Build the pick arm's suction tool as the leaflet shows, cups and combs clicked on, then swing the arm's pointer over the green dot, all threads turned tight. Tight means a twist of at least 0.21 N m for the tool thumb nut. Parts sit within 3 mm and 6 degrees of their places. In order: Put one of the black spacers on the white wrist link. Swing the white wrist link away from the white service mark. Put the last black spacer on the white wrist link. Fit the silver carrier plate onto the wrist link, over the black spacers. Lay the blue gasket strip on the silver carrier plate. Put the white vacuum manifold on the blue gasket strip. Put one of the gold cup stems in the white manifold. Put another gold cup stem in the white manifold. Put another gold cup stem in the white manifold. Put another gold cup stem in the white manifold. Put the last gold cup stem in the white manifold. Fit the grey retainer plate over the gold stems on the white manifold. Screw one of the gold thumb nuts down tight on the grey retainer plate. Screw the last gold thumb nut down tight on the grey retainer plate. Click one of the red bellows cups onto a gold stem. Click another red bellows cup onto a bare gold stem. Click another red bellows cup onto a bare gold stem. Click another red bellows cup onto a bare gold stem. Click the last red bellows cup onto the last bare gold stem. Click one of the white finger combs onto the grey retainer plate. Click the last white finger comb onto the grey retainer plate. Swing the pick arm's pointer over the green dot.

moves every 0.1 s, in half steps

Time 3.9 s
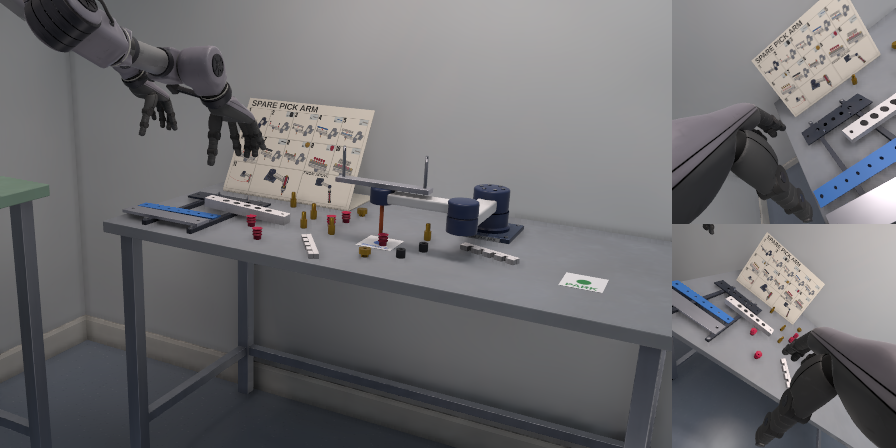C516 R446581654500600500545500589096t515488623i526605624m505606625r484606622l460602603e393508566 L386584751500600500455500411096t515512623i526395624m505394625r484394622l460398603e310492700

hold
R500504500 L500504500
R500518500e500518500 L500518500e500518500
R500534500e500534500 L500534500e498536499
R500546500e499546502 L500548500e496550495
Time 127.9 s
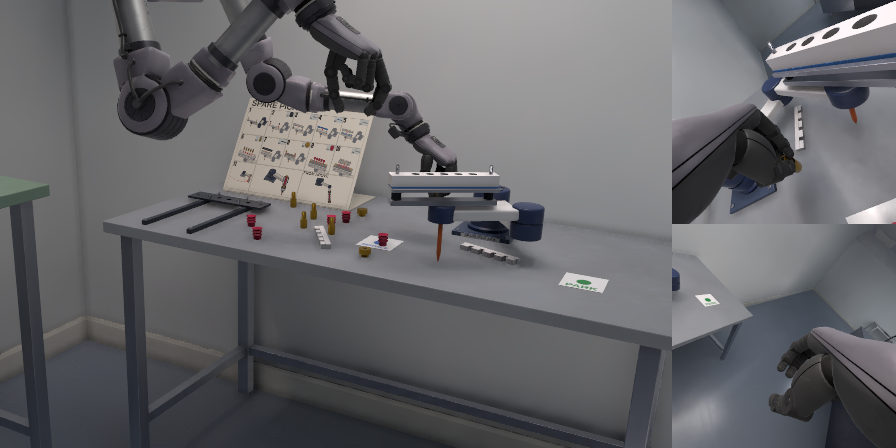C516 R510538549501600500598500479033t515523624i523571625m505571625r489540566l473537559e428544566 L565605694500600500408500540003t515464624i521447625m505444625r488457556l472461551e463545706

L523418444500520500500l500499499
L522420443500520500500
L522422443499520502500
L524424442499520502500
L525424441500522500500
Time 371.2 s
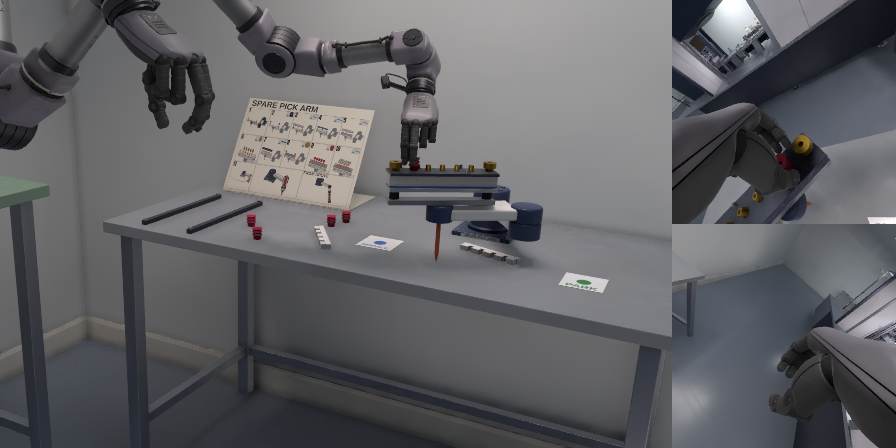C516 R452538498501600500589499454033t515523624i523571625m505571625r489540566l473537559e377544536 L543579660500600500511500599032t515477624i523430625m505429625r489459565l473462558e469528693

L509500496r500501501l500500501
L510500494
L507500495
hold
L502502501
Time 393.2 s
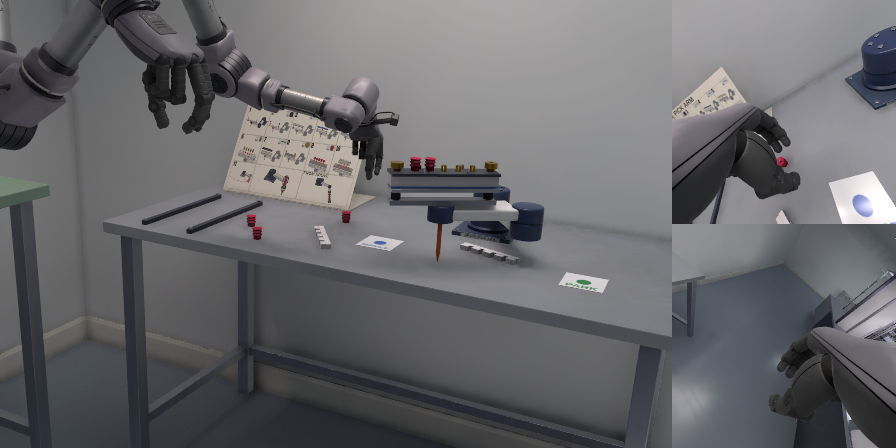C516 R452538498501600500589500454033t515523624i523571625m505571625r489540566l473537559e377544535 L525601716500600501476501403038t515480624i523427625m505427626r489460566l473462559e439542703

L458560580500504500500
L458564580500504500500
L459568578500504500500
L462566573500506500500
L472554553
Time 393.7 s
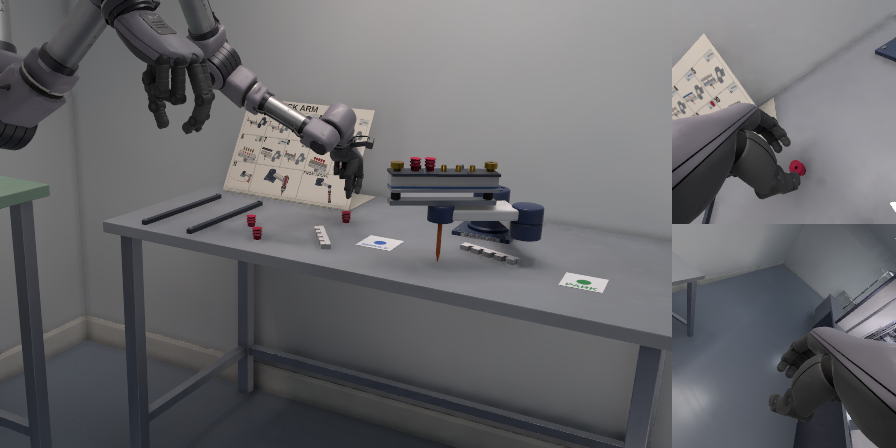C516 R452538498501600500589500454033t515523624i523571625m505571625r489540566l473537559e377544535 L514619736499600500472500404038t515480624i523427625m505427626r489460566l473462559e431538713

L483536529
L494520510
L498508503
L500502500
hold
hold
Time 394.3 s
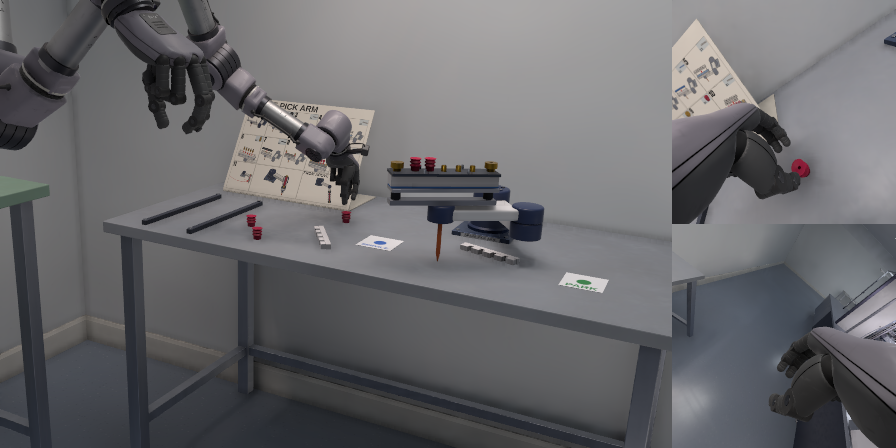C516 R452538498501600500589499454033t515523624i523571625m505571625r489540566l473537559e377544536 L512623739500600500471500404038t515480624i523427625m505427626r489460566l473462559e431539712

L500512500
L498526499
L499536497
L501538498499500497500
L500530500
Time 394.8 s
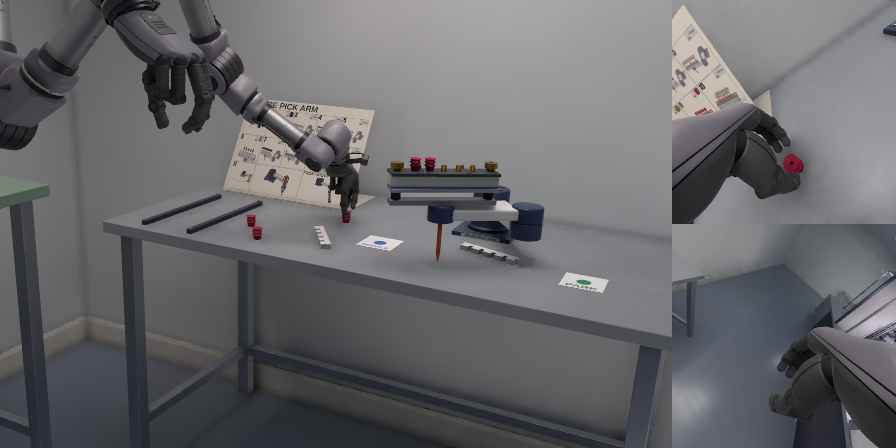C516 R452538498501600500589499454033t515523624i523571625m505571625r489540566l473537559e377544536 L512630738500600500471500404038t515480624i523427625m505427626r489460566l473462559e434541707

L497522501
L500512500
L500506500
L500502500
hold
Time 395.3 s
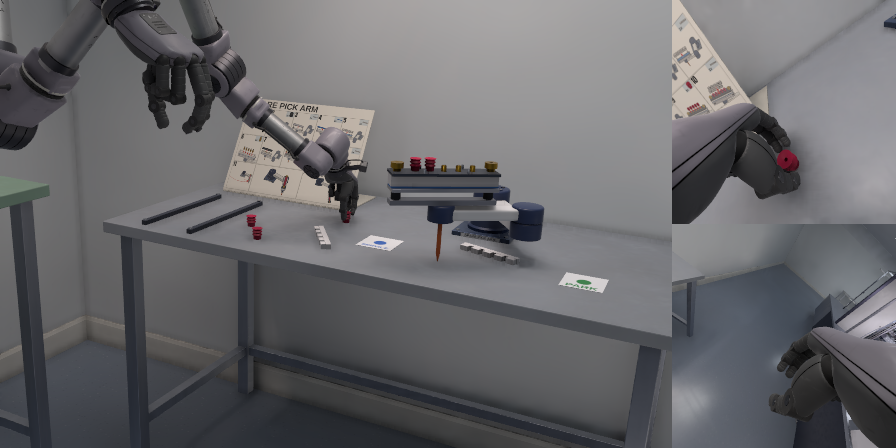C516 R452538498501600500589499454033t515523624i523571625m505571625r489540566l473537559e377544536 L512633738501600500471500404038t515480624i523427625m505427626r489460566l473462559e435542704

hold
Lt500498500i500501500m500502500
Lt500495500i500504500m500506500
Li500504500
Lt500496500i500504500m500506499
Lt500496500i500504500m500506499
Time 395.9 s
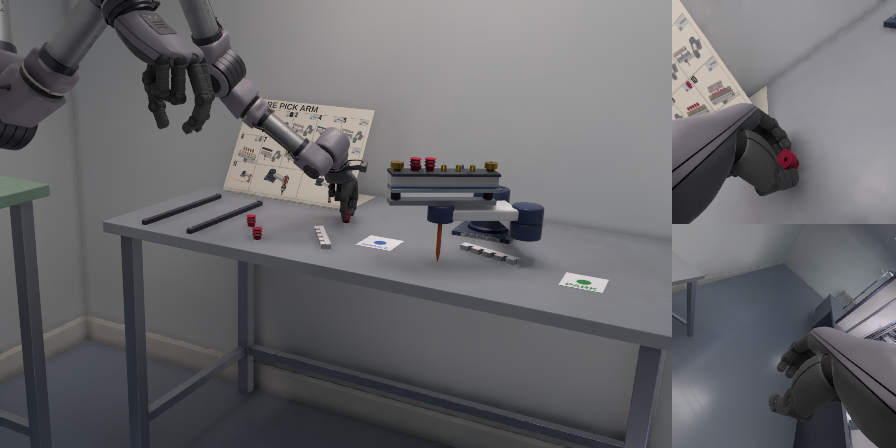C516 R452538498501600500589499454033t515523624i523571625m505571625r489540566l473537559e377544536 L512633738501600500471500404028t515475624i522431625m505433625r489460566l473462559e435542704

Li500504500m500505500
Lt500496500i500504500m500504500
Lt500496500i500504500m500502500
Lt500501500i500504500m500499500
Li500505500
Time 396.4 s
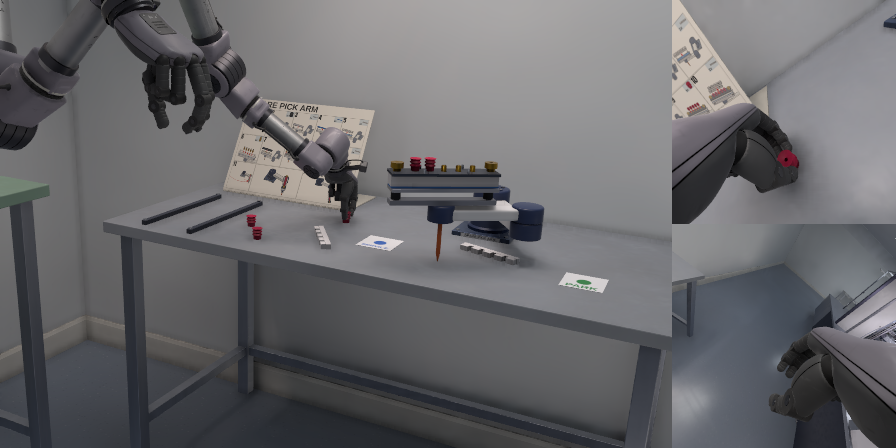C516 R452538498501600500589499454033t515523624i523571625m505571625r489540566l473537559e377544536 L512633738501600500471500404020t515472625i522436625m505437626r489460566l473462559e435542704

Lt500499500i500501500m500501500
Lt501488498i500504499m500506498r500500499l500500499
Lt502481495i500506498m500509497r500500497l500500497
Lt501485496m500507497
Lt501484495i499508497m500508496r500500497l500500498
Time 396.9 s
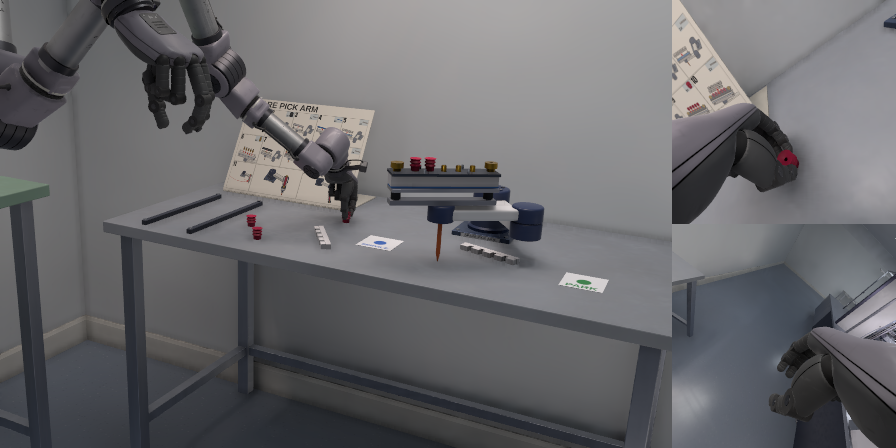C516 R452538498501600500589499454033t515523624i523571625m505571625r489540566l473537559e377544536 L512633738501600500471500404016t515469624i522438625m505438625r489460563l473462557e435542704

Lt501482494i499510496m500509496r500500497l500500498
Lt502482494m500509496l500500498
Lt502481494i499510497m500510496r500500497l500500498
Ll500499498
L500498500t503480493i499510497m500510496r500499497l500499498
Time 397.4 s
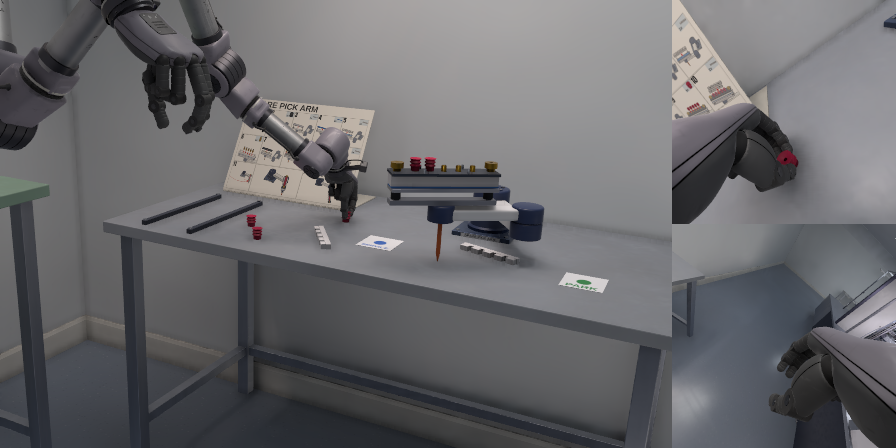C516 R452538498501600500589499454033t515523624i523571625m505571625r489540566l473537559e377544536 L512633738501600500471500404013t514468624i522440625m505440624r489459559l473462554e435542704

L500488500l500499498
L500476500t503479493i499510496r500499498l500499498
L501466498i499511496m500510496r500499498
L505460491t503479492r500499499l500499499
L520446470t503477491i499512496m500511495r500499499
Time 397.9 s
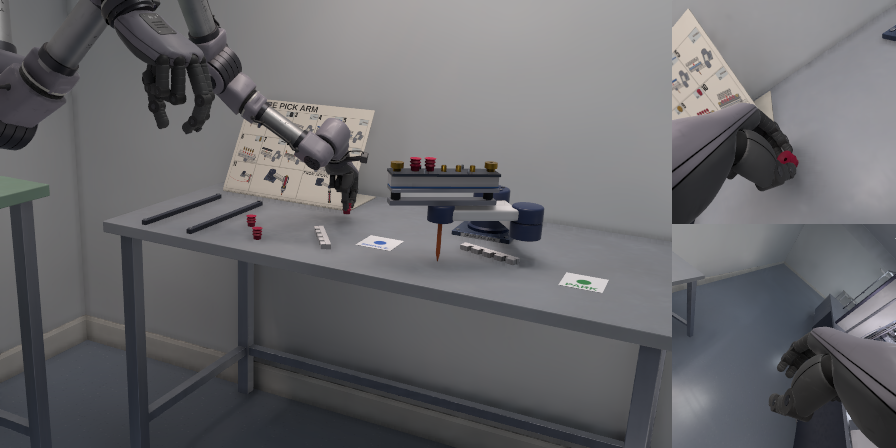C516 R452538498501600500589500454033t515523624i523571625m505571625r489540566l473537559e377544535 L512626738501600500471500404012t515467624i522440625m505440625r488458556l472460551e432540709

L536434447t503476490i499512495m500512494
L544430433i499513495
L546432429
L545436427
L547438423
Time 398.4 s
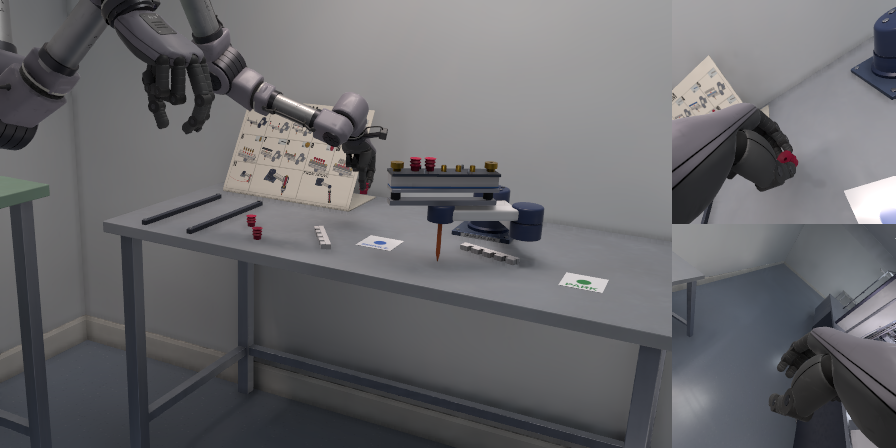C516 R452538498501600500589500454033t515523624i523571625m505571625r489540566l473537559e377545536 L523608721501600500472500404011t515466623i522440625m505440624r488457555l472460551e436541706

L550438423
L549440424
L549440424
L548442422
L551442421502502501500
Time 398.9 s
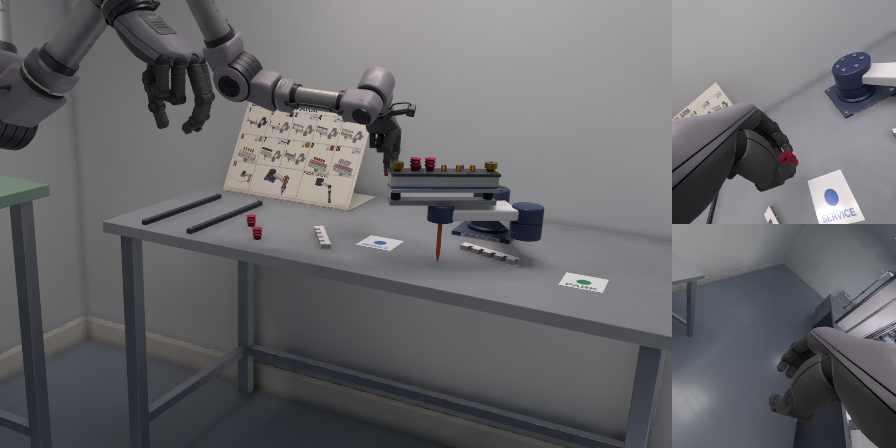C516 R452538498501600500589499454033t515523624i523571625m505571625r489540566l473537559e377545536 L537591700501600500472500404011t515466623i522440625m505440624r488457555l472460551e448543690

L550444423
L548446422
L548448422
L552450419
L553454417
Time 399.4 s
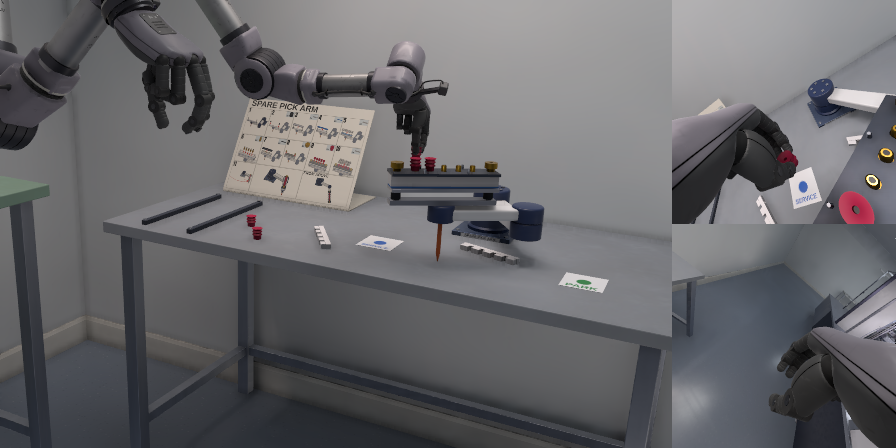C516 R452538498501600500589499454033t515523624i523571625m505571625r489540566l473537559e377545536 L549578680500600501471501404011t515466623i522440625m505440624r488457555l472460551e463538669

L551462416
L550470418500500500500
L537488441
L523504465
L509514484
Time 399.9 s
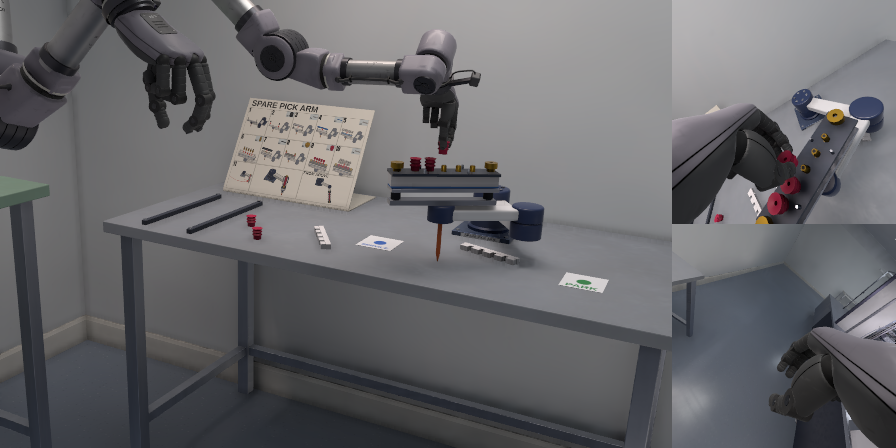C516 R452538498501600500589499454033t515523624i523571625m505571625r489540566l473537559e377545536 L562571661500600501471501404011t515466623i522440625m505440624r488457555l472460551e474526652

L504512493
L501508498
L500504500
hold
L500502500
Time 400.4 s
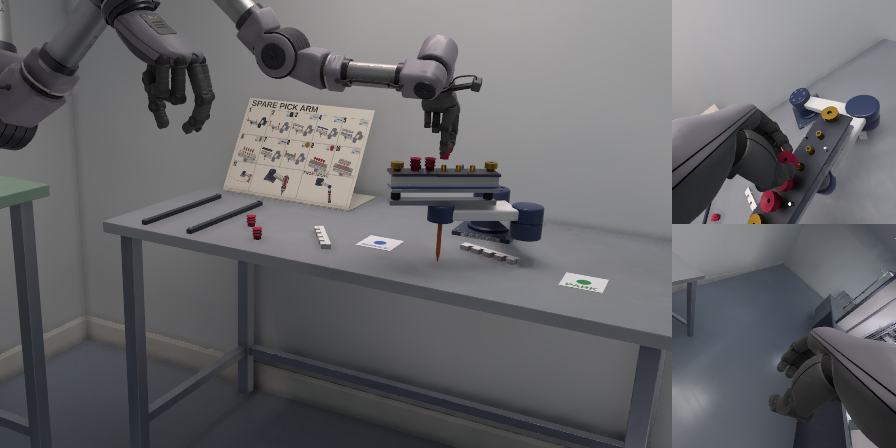C516 R452538498501600500589499454033t515523624i523571625m505571625r489540566l473537559e377544536 L562573660500600501471501404012t515468624i522440625m505440624r488457555l472460551e475526652

hold
hold
hold
L502504504
L504508505
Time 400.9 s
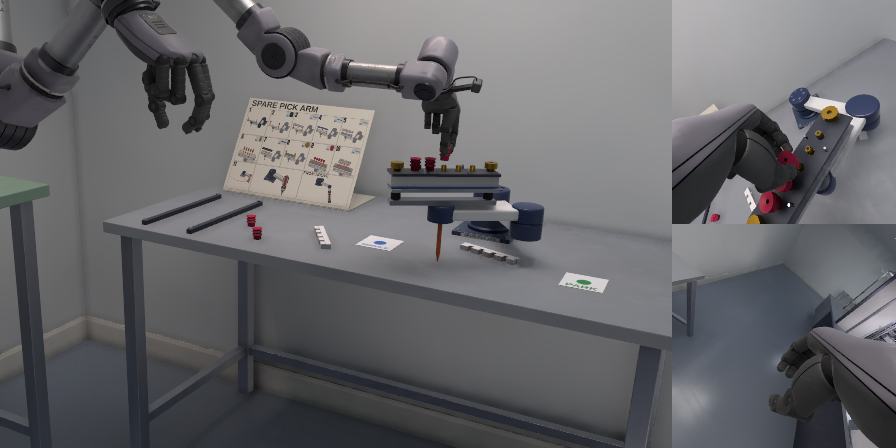C516 R452538498501600500589499454033t515523624i523571625m505571625r489540566l473537559e377544536 L563574660500600501471501404015t515469624i522439625m505439625r488457555l472460551e475526652

L502508504
L502508501
L500510500
L500510500
L500512500
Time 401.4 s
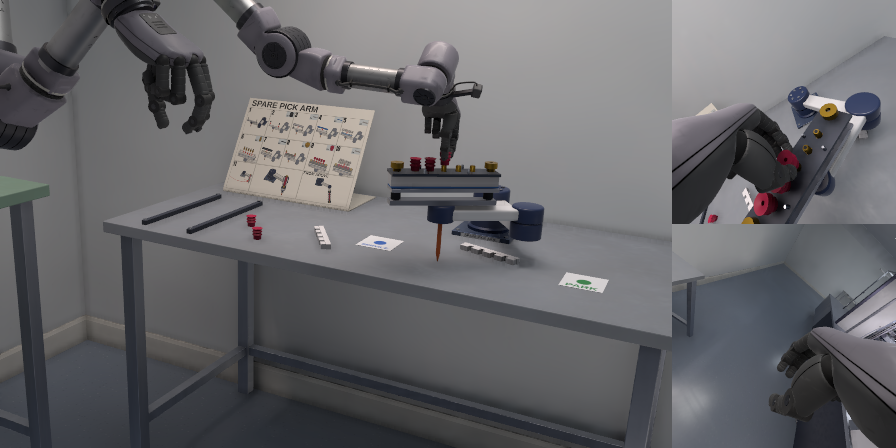C516 R452538498501600500589499454033t515523624i523571625m505571625r489540566l473537559e377544536 L563577660500600501471501404016t514470624i522439625m505439625r488457555l472460551e475525652

L500510500
L500506500
hold
hold
hold
L500508500
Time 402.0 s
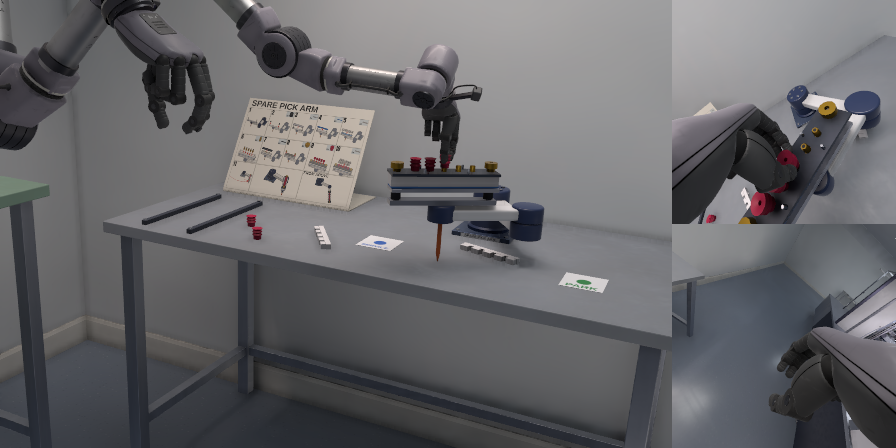C516 R452538498501600500589499454033t515523624i523571625m505571625r489540566l473537559e377544536 L563578660500600501471501404016t514470624i522439625m505439625r488457555l472460551e475525652

L500514500
L501516498
L501516498
L498520499
L496524500t505472489i499513495m500512495
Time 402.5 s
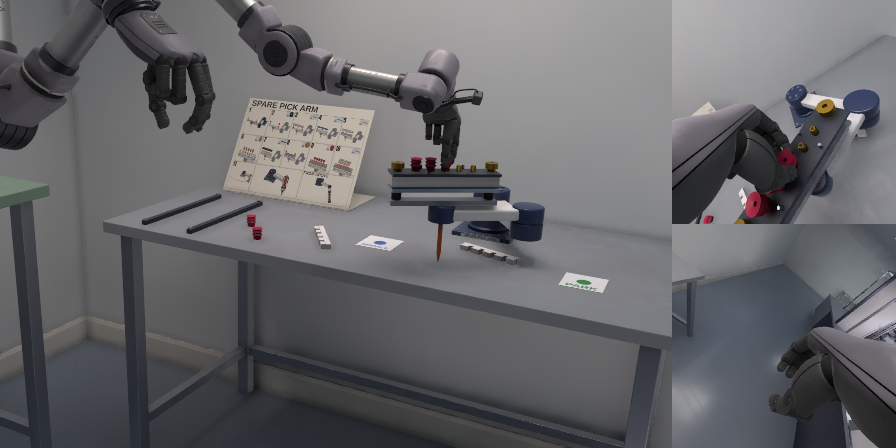C516 R452538498501600500589499454033t515523624i523571625m505571625r489540566l473537559e377544536 L564580660501600501471501404016t514470624i522440625m505439624r488457555l472460551e476525651

L495524501499500502500
hold
hold
hold
L492514502
L492504502
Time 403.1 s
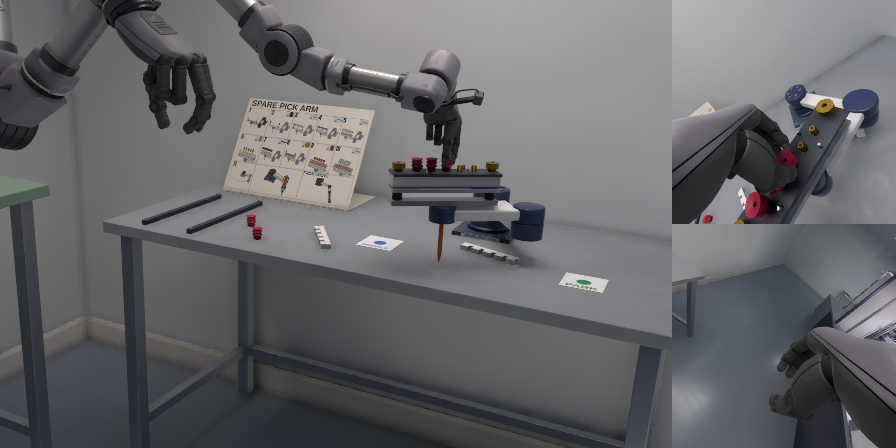C516 R452538498501600500589499454033t515523624i523571625m505571625r489540566l473537559e377545536 L564580660500600500471500404016t515471624i522440625m505439624r488457555l472460551e476524651

L492498502
L495494501t503471489m500513494
L499494502
L502494501
hold
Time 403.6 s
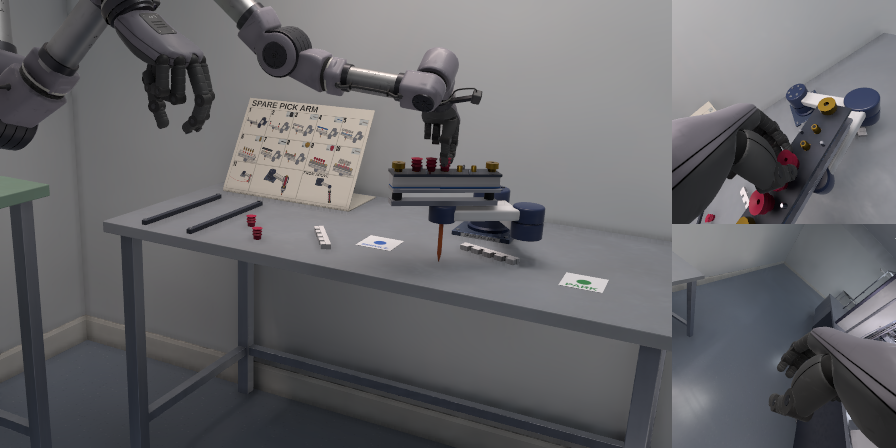C516 R452538498501600500589499454033t515523624i523571625m505571625r489540566l473537559e377545535 L563579660500600500471500404016t515470624i522439625m505439625r488457555l472460551e475525651

hold
L502496501
L502498501t502479493i499510496m500511495
Lt501493498i500503499m500504499
Lt500501500i500499500m500499500
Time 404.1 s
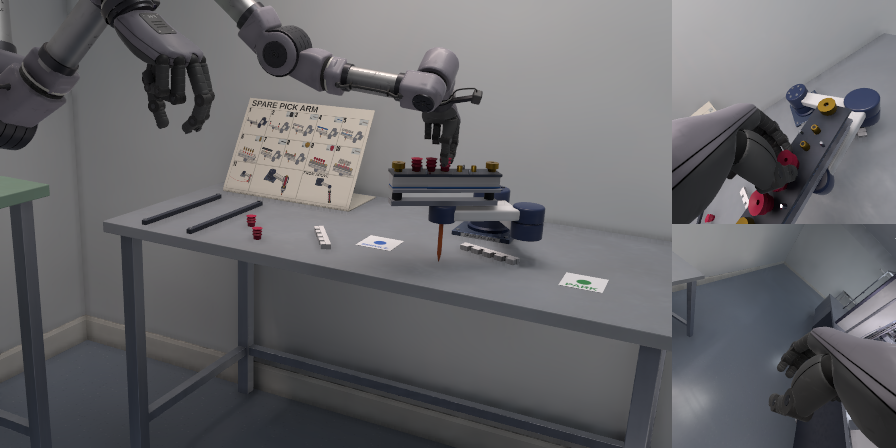C516 R452538498501600500589499454033t515523624i523571625m505571625r489540566l473537559e377544535 L563579660500600500471500404018t515471624i522438625m505438625r488457555l472460551e475525651

hold
Li500499500m500499500
Lt500500499i500499500m500499500
Lt500502500i500497500m500497500
Lt500505500i501494500m500493499r500501503l500501502
